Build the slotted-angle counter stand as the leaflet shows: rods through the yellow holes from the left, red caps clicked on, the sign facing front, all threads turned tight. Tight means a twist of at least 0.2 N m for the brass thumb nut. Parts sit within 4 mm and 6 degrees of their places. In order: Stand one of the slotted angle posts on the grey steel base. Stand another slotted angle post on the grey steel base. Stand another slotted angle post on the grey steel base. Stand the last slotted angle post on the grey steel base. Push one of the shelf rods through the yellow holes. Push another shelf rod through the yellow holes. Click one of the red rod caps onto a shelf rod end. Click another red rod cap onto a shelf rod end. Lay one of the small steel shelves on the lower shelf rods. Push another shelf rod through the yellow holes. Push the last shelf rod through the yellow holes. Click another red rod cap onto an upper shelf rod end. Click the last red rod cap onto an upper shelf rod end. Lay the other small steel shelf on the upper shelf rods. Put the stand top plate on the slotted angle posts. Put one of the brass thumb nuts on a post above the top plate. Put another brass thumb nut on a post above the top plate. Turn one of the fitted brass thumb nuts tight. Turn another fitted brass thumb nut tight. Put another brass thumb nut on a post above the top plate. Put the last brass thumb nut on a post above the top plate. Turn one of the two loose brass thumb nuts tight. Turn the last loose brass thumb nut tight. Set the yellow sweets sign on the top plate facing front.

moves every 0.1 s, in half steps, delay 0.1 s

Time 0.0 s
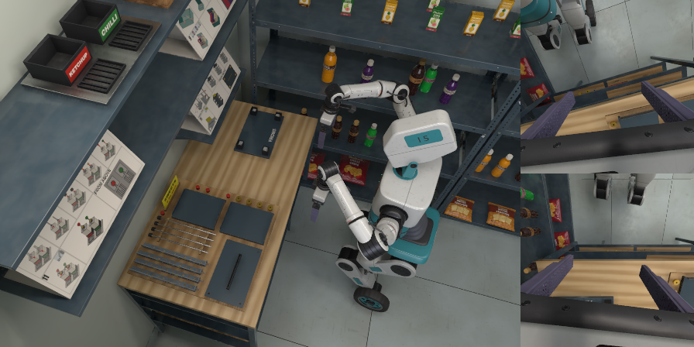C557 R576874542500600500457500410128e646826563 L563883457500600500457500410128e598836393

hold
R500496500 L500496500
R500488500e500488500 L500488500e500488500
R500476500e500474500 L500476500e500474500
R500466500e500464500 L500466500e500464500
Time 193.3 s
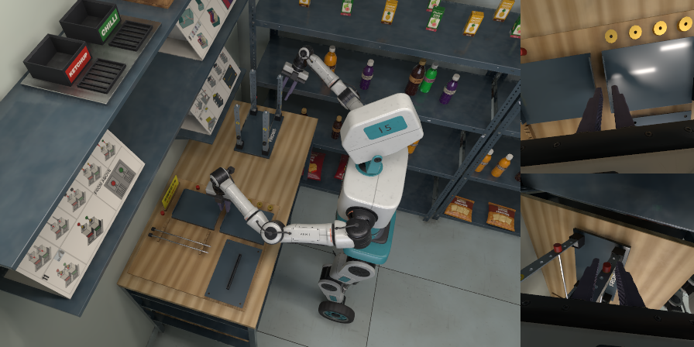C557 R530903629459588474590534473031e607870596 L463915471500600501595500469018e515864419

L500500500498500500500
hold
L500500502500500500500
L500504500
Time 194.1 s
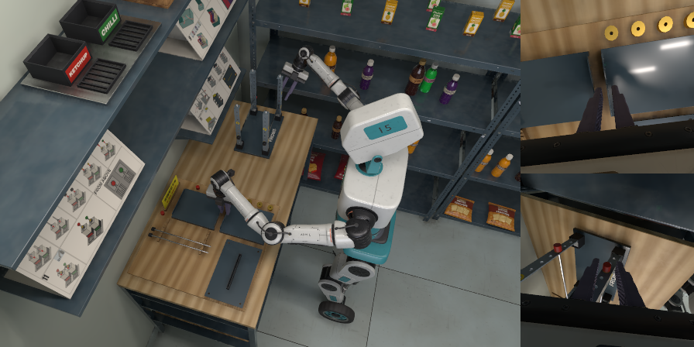C557 R530903629459588474590534473031e607870596 L462923471500600500595500469018e516867419

L500530502
L502524500
L500520500
L500518500
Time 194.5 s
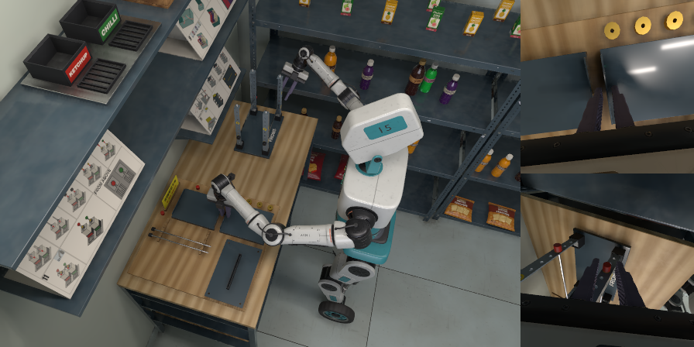C557 R530903629459588474590534473031e607870596 L463928471500600500595500469018e516869419

L500512500
hold
hold
L500504500500500500482
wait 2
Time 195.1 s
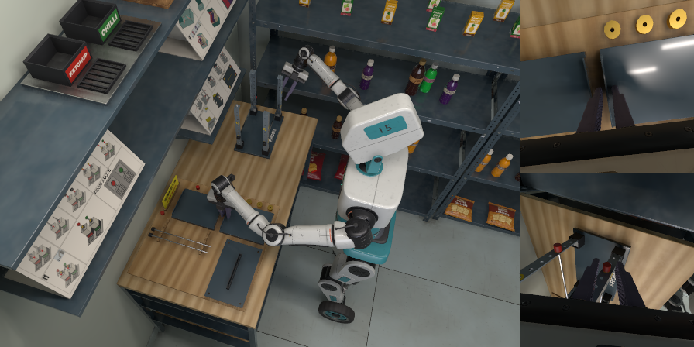C557 R530903629459588474590534473031e607870596 L463930471500600500595500469018e516870419

hold
hold
hold
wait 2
R541498484502500500500 L498490500
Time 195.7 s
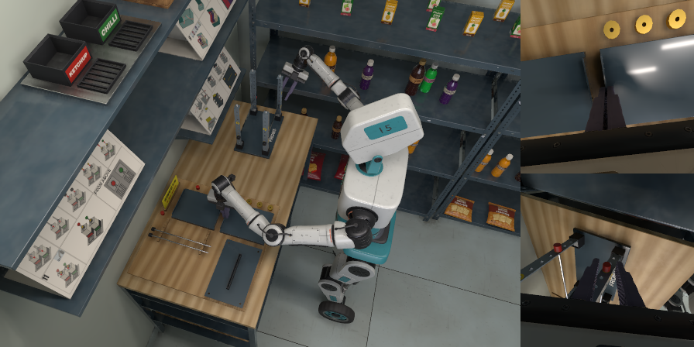C557 R530903629459588474590534473031e607870596 L463930471500600500595500469003e516870419

R581492463e619514518 L498474500
R580476437504500496500e629486519 L500448500
R559462415503500494500e606462513 L504430496500502498500
R540460403501498492500e573456508 L502416480500508498500
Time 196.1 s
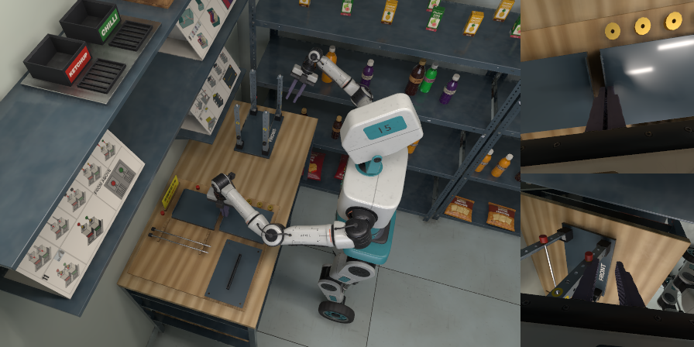C557 R544899619461589478590533473031e632868599 L463922471499600500595501469003e515866419

R532456400501498490500e541468504 L503408468500512498500
R528454403503498490500e527462505 L506402459500516498500e490446461
R526454403503498490500e521452506 L507402455500520498500e487430453
R524452401503500492500 L507402451500520498500e491418453
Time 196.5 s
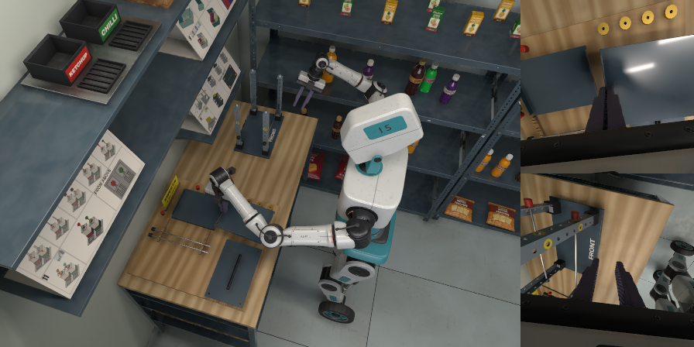C557 R550889597467592481593528475031e640859600 L463902464499600501591501459003e513855409

R524452403503500492500e483482506 L507402453500518496500e497418456
R522452403503498490500e462490506 L507402453500518496500e507418467
R520454401503498490500e442494506 L507402453498520498500e511418471
R518452402503500492500e426492504 L507402453498520498500e517416474
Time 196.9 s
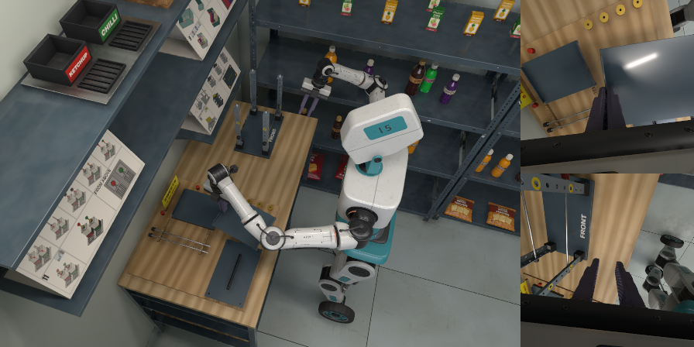C557 R555879576474595485594522476031e632856601 L465880453500600501584501445003e514836400

R516450404503500492500e414482501 L507402453500518498500e520418480
R512450404505498489500e405464496 L507404453500518498500e523422488
R510450402505498489500e407440492 L505408455498518498500e528424495
R508450403505500489500e412426483 L506418459498516498500e526434501
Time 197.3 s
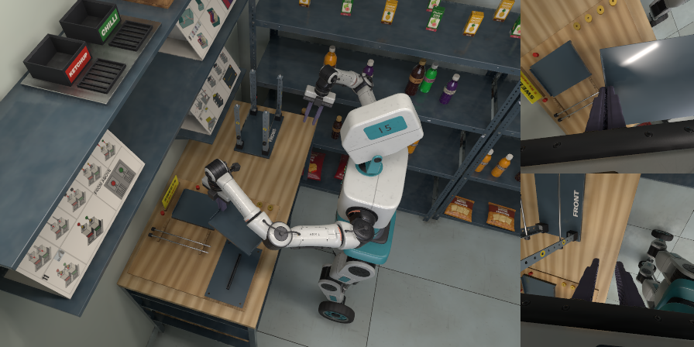C557 R558868555480597489596517477031e612848601 L466859443500600501574501433003e519819397

R506450403505500489500e413418473 L507432467498512500500e523446506
R504448403503500490500e422410462 L504450477498508500500e519460508
R502448403503500490500e435400453 L502466484498506498500e513472513
R502450403505500491500e448392443 L501482492498504498500e509484511
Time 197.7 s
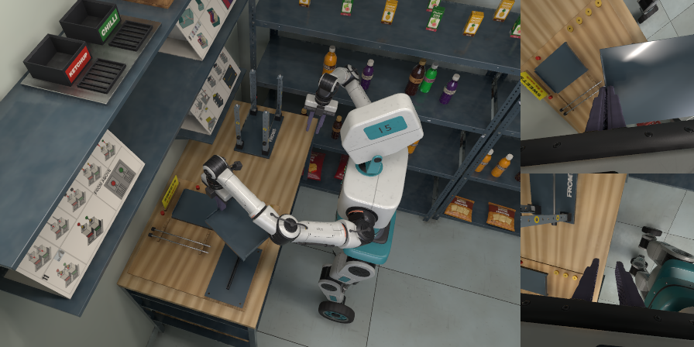C557 R559857533488599493597510477031e595828593 L467845436500600501568501427003e523810397

R502450403505500491500e467384435
R502448403503500492500e486380425
R501450409503500492500e494392420
R501462430503498494500e497426434
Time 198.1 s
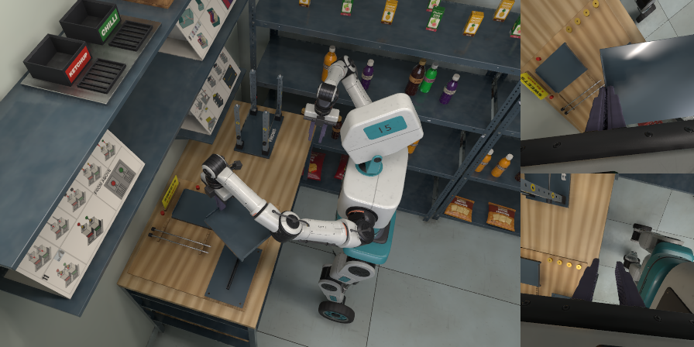C557 R560846512496600498597504477031e589802576 L467844436500600501567500426003e523809398

R501476456e501454456
R502488480498500498500e504480481 L502498502498500498500
hold
hold
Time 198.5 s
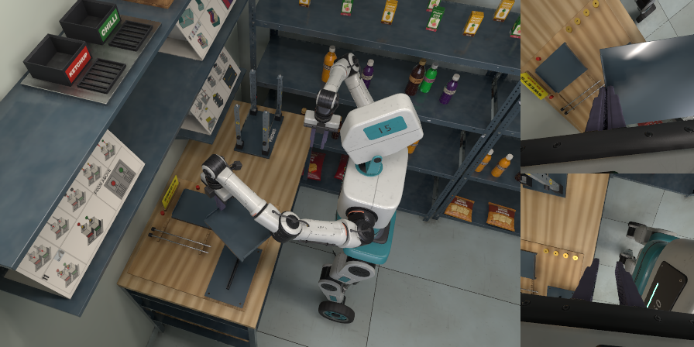C557 R560841503499600499597501477031e590796570 L467844436500600500567500426003e523809398

hold
hold
R500500500
L502498498
hold
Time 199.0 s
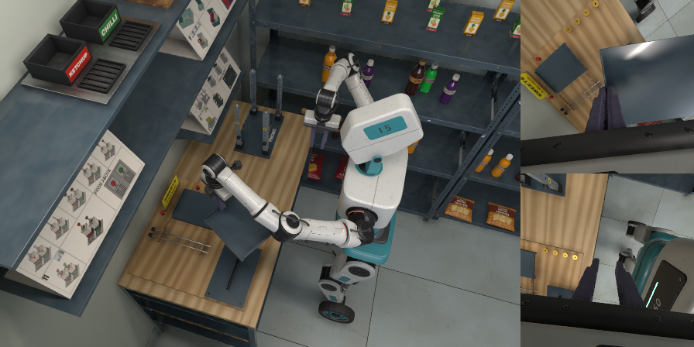C557 R560841503498600499597501477031e590796570 L467844436500600500567500426003e523809398

hold
hold
B500500498
B500500491
B500500482
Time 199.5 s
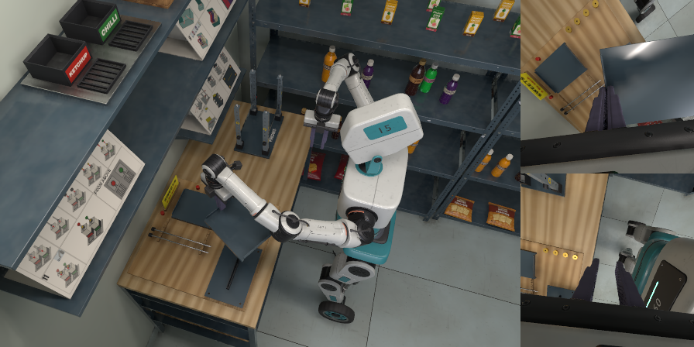C557 R560841504498600499597501477031e591796570 L466844436500600500567500426003e523809399

B500500472
L502498502 B500500464
L502498502 B500500455
B500500448
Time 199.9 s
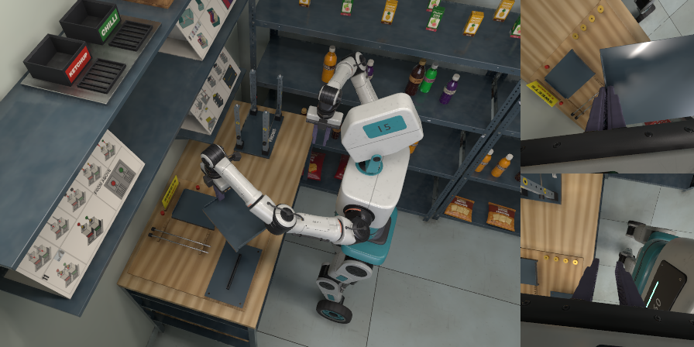C557 R564841509498600499595501468031e603796573 L465844451500600500560500420003e516809410

R502500502 L502498502 B500500441
B500500435
B500500430
B500500426
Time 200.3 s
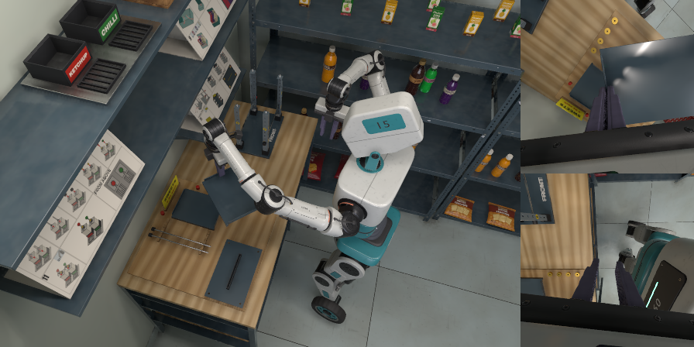C557 R574841519498600499587501450031e625796574 L465844481500600500543500410003e508809432

L502498500 B500500424
B500500422
L502498500 B500500422
B500500423
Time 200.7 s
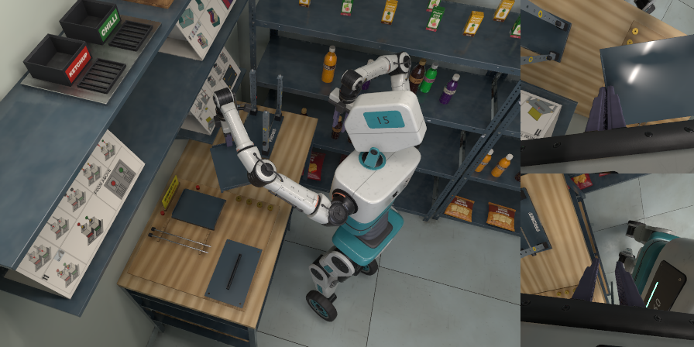C557 R589841529498600500572501431031e652796570 L474844518500600500520500402003e504809460

B500500424
B500500427
B500500432
B500500437
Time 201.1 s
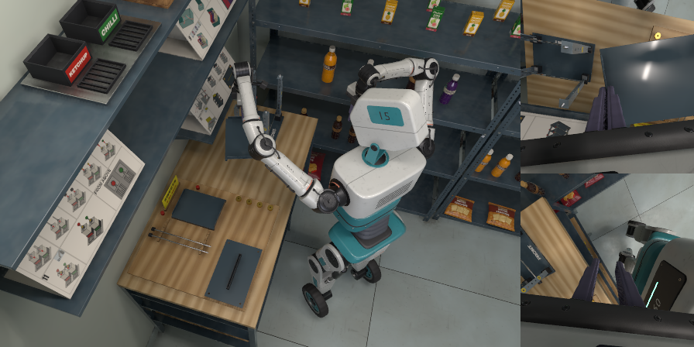C557 R605841534498600500555501416031e675796560 L491844550500600500497500400003e506809487

B500500443
B500500450
L500498496 B500500457
B500500466
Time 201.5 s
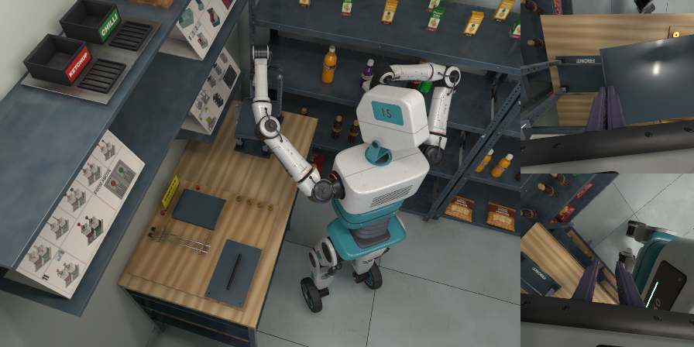C557 R617841536498600500540501408031e690796550 L507844571500600500480500402003e511809505

B500500475
R498500500 L498498498 B500500484
L496500496 B501500493
L498500496 B508500499
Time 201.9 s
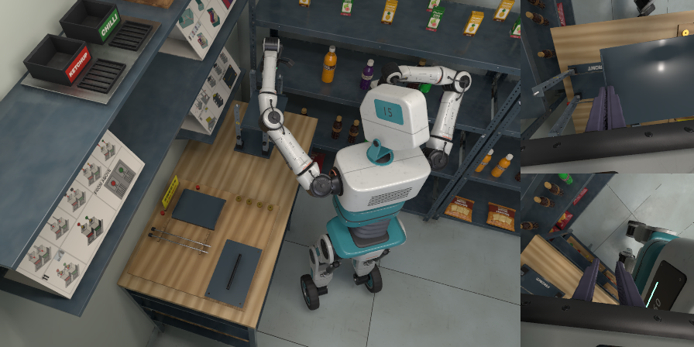C557 R622841536498600501533501406031e694796547 L515844578500600500474500404003e513809511

B520500501
B535500500
B547500500
B554500500
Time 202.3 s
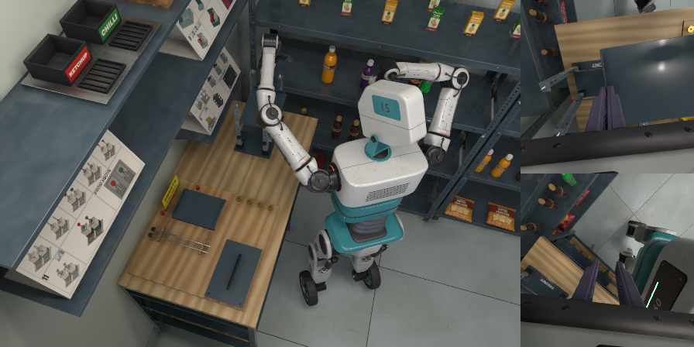C557 R619841546498600501533502406031e690796560 L512844588500600501474501404003e509809524

B555500500
B551500500
B543500500
B531500500
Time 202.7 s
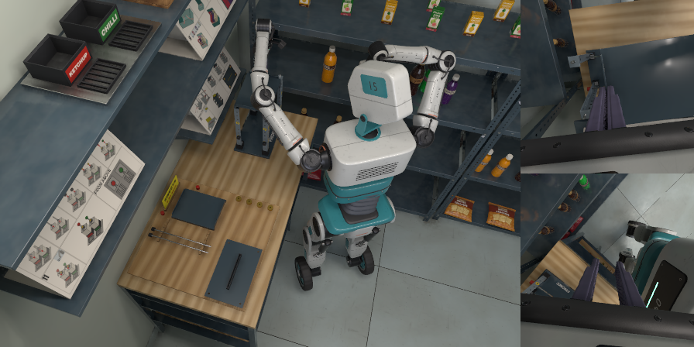C557 R613841570498600500533501406031e685796582 L506844612500600500474500404003e504809546

B515500500
hold
hold
hold
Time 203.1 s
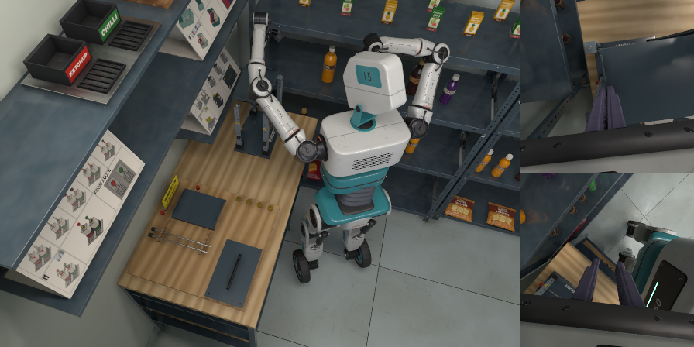C557 R611841576498600500533501406031e684796586 L504844617500600500474500404003e503809549

hold
hold
hold
L504496500
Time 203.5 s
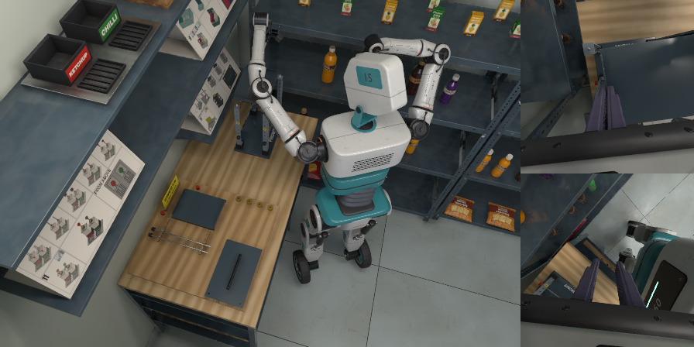C557 R611841576498600501533501406031e684796586 L504844617500600500474500404003e503809549

L515498506498502500500
L525502511498506502500e519490506
L523512510e510494501
L515520504e498506498
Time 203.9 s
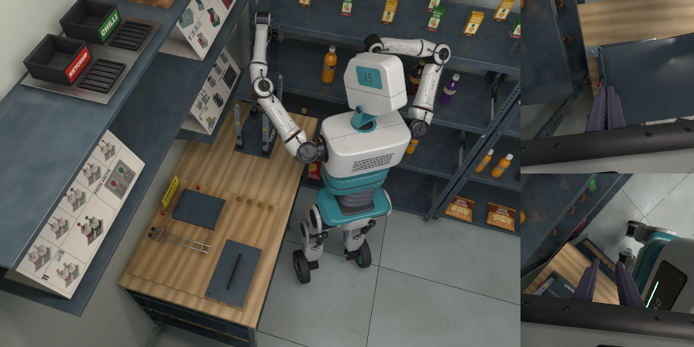C557 R611841576498600501533501406031e684796586 L508845619500600500471500404003e505808550

L504526502e492510497
L500524498
L502514498
L502502498
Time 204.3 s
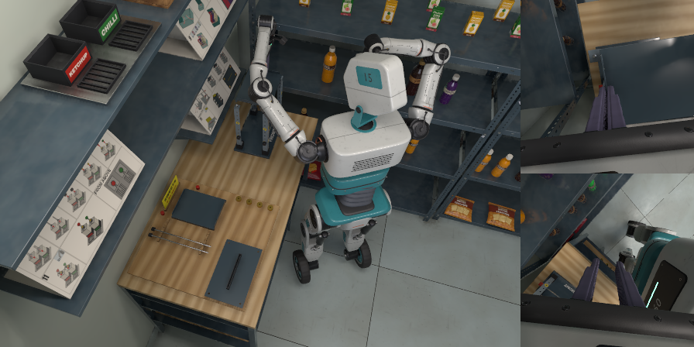C557 R611841576498600501533501406031e684796586 L509850620500600500471500404003e502810550

hold
hold
hold
hold
L500502498494502499500
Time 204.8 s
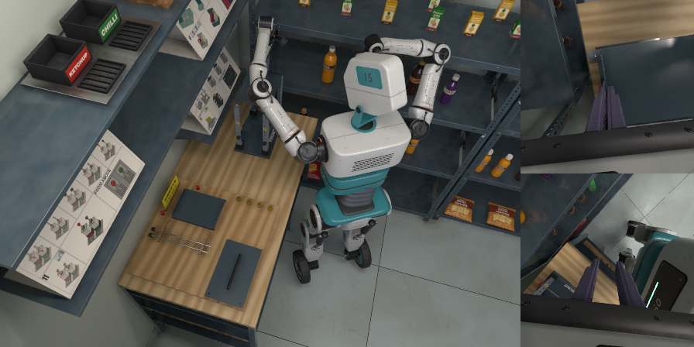C557 R611841576498600501533501406031e684796586 L509850620500600500471500404003e502810550

L500504500492502499500
L500504500
hold
hold
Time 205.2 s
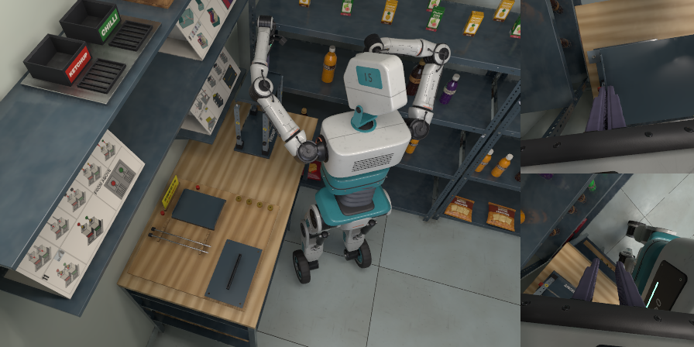C557 R611841576498600501533501406031e684796586 L509851620500600497470498405003e504810551

hold
L502500500
L502504498
L502510498
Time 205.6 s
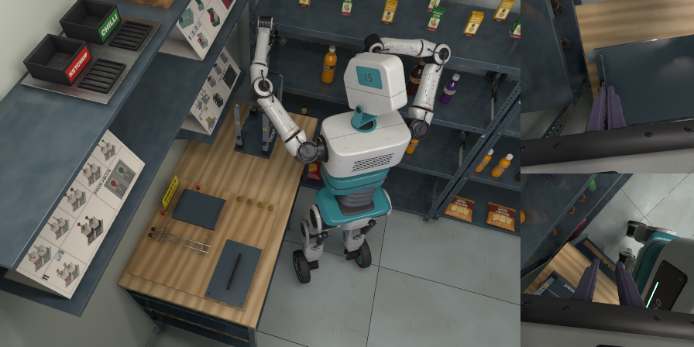C557 R611841576498600501533501406031e684796586 L509852620500600497470498404003e503810551

L500514498
L500514498
L500512498
L500506498
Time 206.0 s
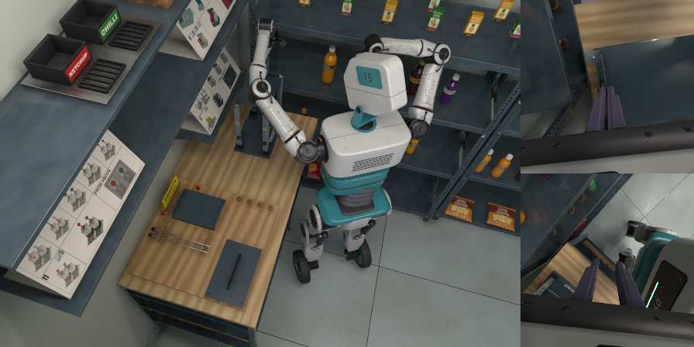C557 R611841576498600501533501406031e684796586 L509855620501600498470498405003e501812551

hold
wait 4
L502498498
hold
hold
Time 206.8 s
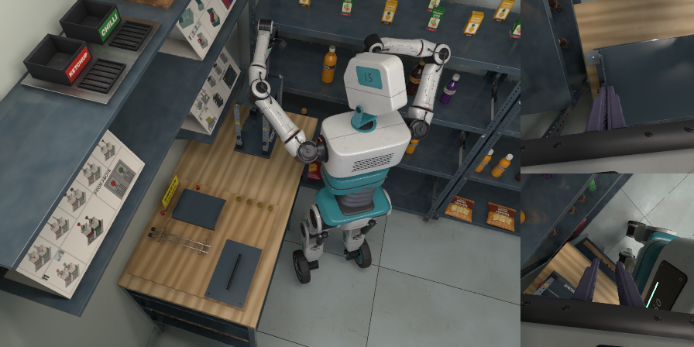C557 R611841576498600501533501406031e684796586 L509855620500600498470498405003e501812550

hold
L500512498
L500526498
L500544498
L500560500
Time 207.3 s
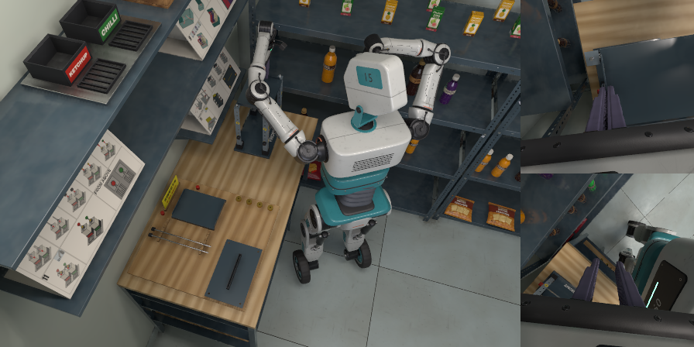C557 R611841576498600501533501406031e684796586 L509860620500600498470498405003e499814549

L500574500
L500580498
L500582498
L500580498e485528496
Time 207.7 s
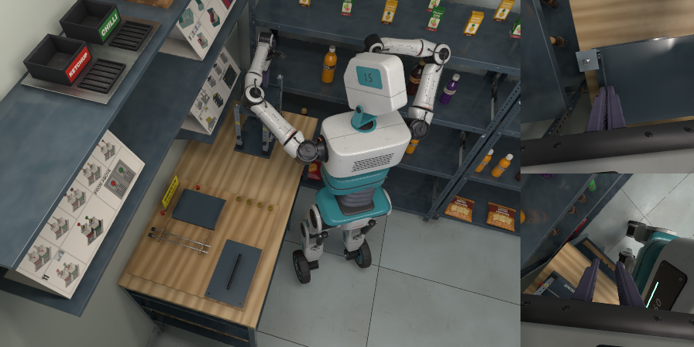C557 R611841576498600501533501406031e684796586 L509877620500600498470498405003e493822548

L500580498e490524497
L502578498
L500568498
L500556500
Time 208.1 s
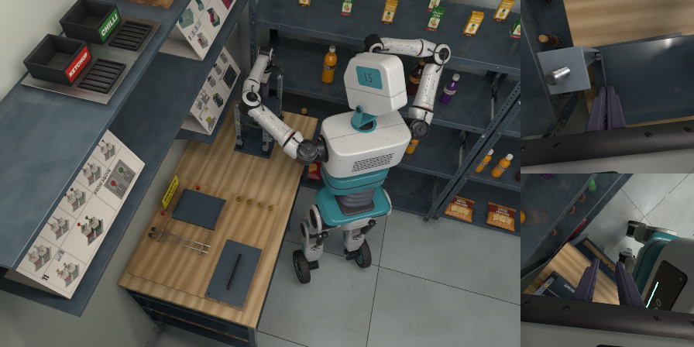C557 R611841576498600501533501406031e684796586 L509895620500600498470498405003e491828548

L500540498
L500528498
L500522498
L502518500
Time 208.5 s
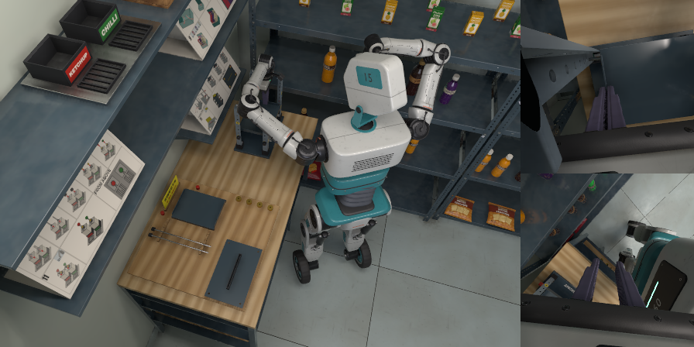C557 R611841576498600501533501406031e684796586 L509904620501600498470498405003e490832549

L502510500
hold
hold
hold
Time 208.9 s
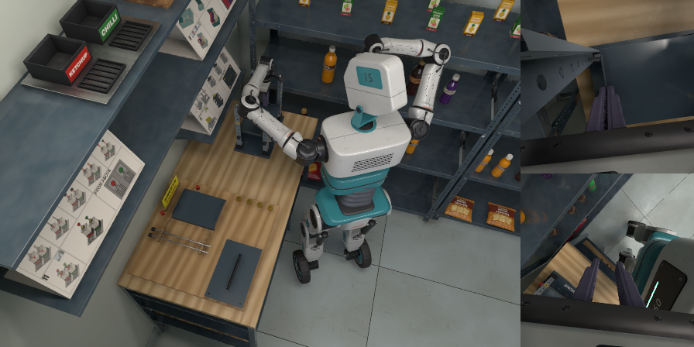C557 R611841576498600501533501406031e684796586 L509906620500600498470498404003e490832549

R487480526506496497500e484480486 L500502498500500500513
R471460551512490495500e469458469
R466452558514490495500e460454462
R466454558515490494500e458458460
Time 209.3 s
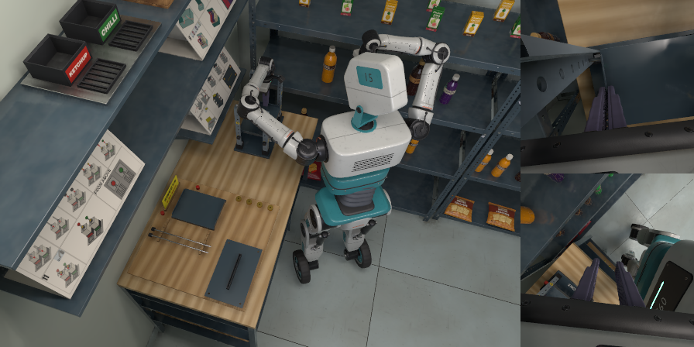C557 R608835583500600506538505407031e678789581 L509906620501600498470498404016e490832548

R468454560515490494500e456460460 L500502500
R470456555516490496500e456472468 L500496500
R481472534e474488485 L500468500
R495492513504498500500 L500436502
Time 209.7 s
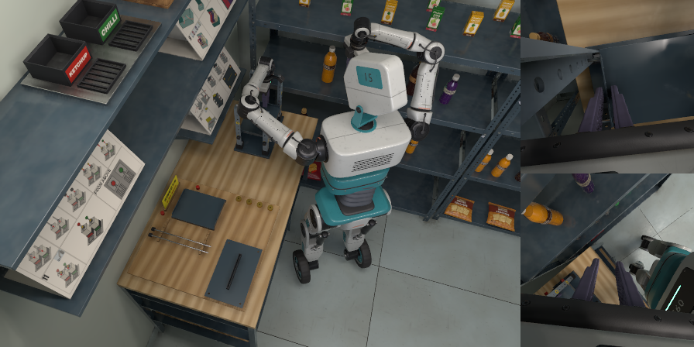C557 R601826595503599516544513411031e669784575 L509905619500600498470498404016e490831548

L500420500
L500422498
L497424490
L496426478
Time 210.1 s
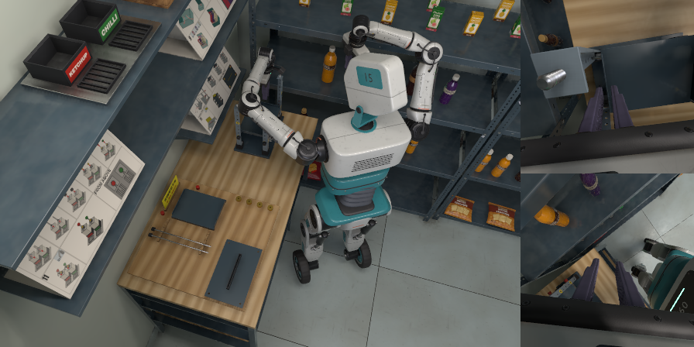C557 R601826595503599517545513412031e669783575 L509888619500600498470498404016e491825547

L491430455e486464465
L485438435
L482440425
L484442425
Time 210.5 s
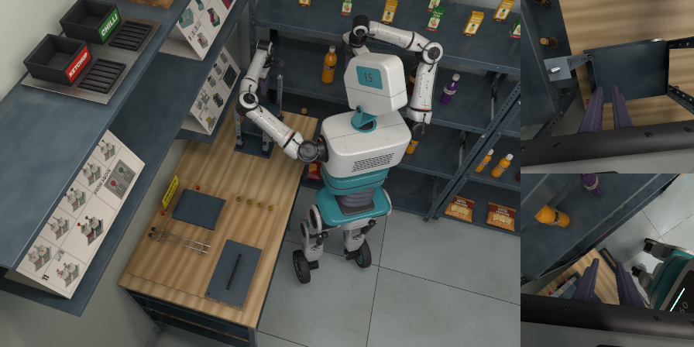C557 R601826595503599517545513412031e669783575 L506873608500600498470498404016e486819536

L484442427
L484444429
L488456443e490486459
L492470463e499478470
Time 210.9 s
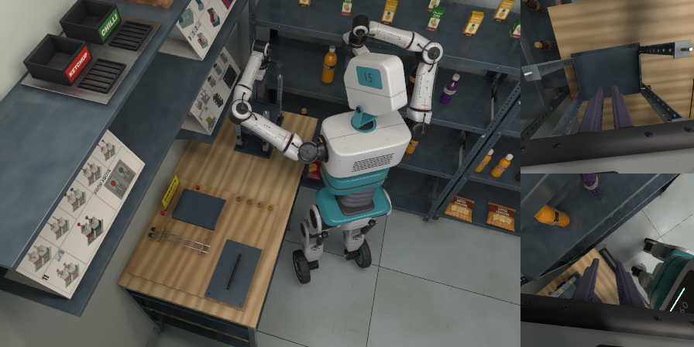C557 R601826595503599517545513412031e669783575 L503860592500600499470499404016e482816524

L496486482e503484486
L500496496
L500500500
hold
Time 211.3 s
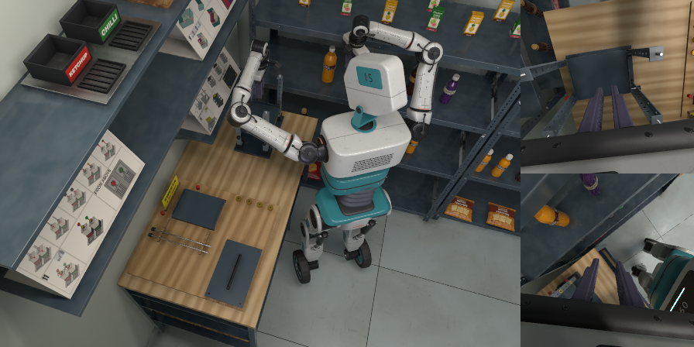C557 R601826595503599517545513412031e669783575 L502857589500600498470498404016e482814522

hold
hold
hold
R500500498 L500502502
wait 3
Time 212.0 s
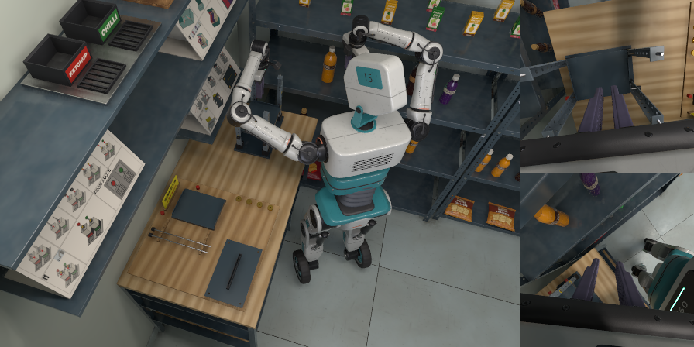C557 R601826595503599517545513412031e669783575 L502857589500600498470498404016e482814522

B499500501
B499500505
B500500510
L498500500 B501500516
B500500521
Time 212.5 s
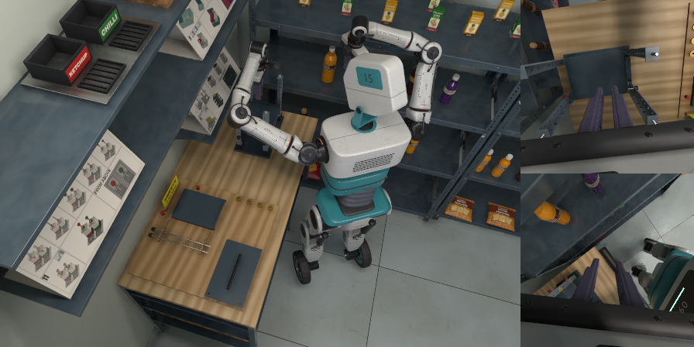C557 R598826595503599517547513413031e667783576 L500857586500600498473498404016e481814518

R498500500 B500500526
L500498498 B500500531
B500500536
B500500541
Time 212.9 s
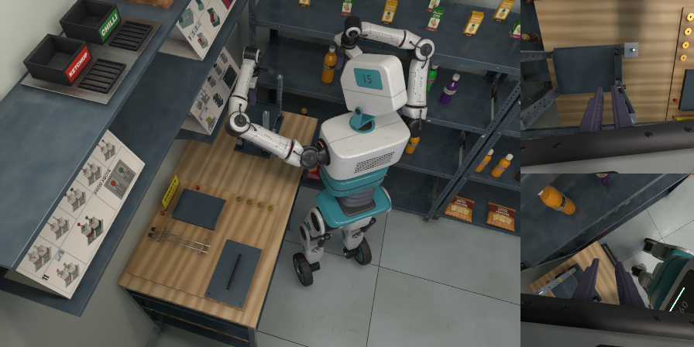C557 R589826593501599517555513418031e660783581 L492857575501600498483498402016e481814506

L500500498 B500500546
B500500550
B500500554
B500500558
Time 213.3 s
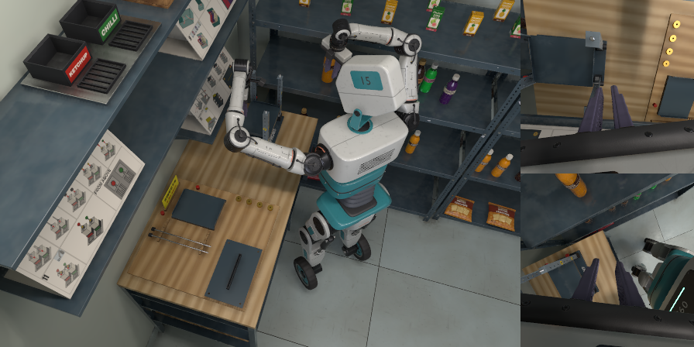C557 R576826589499599517567513427031e647783588 L483857556501600498498498400016e481814486

R498500500 B500500562
L500500498 B500500566
B500500569
B500500571
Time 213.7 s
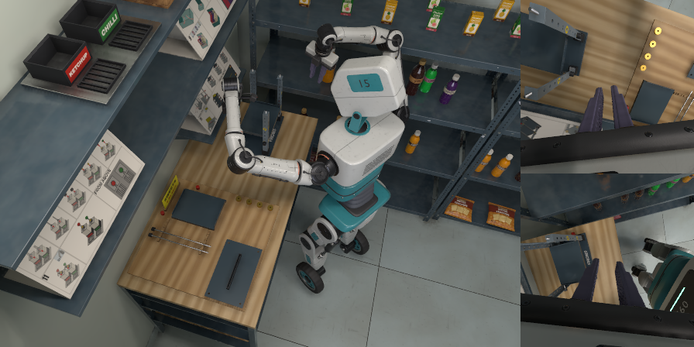C557 R558826580495599516581513442031e628783593 L474857528501600498518498402016e488814460

R500500498500498500500 B500500574
L500500500 B500500576
B500500578
B500500580
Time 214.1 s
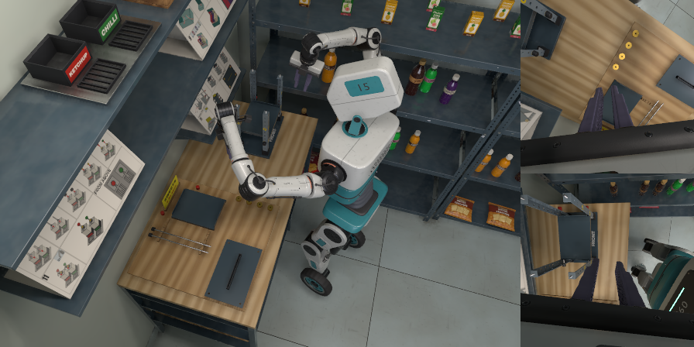C557 R542826565492599515592513464031e606783595 L472857496502600499541498409016e501814432

B500500582
B500500583
B500500583
B500500583
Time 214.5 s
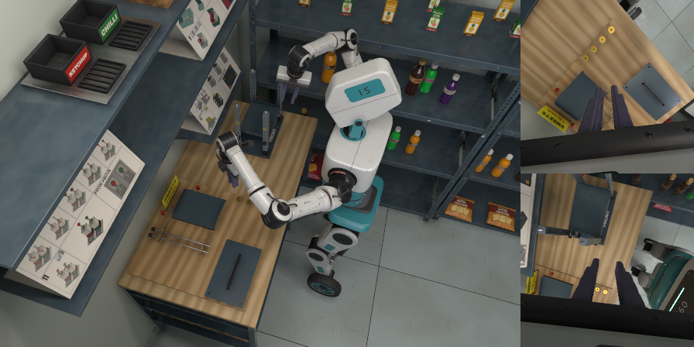C557 R528826546488599512598513489031e583783591 L478857461502600499563498422016e523814407

B500500584
B500500583
B500500582
B500500581
